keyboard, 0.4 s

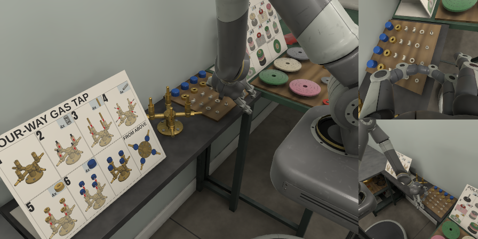R 168 648 1003, 8 76 65, 90 23 -37, 0, tips 0 -11 157, 30 95 176, 0 6 159, -30 106 172. Base. Camera 727, 0 61 79, 100 0 0

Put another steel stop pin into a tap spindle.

> d10 w6 i10 q8 l8
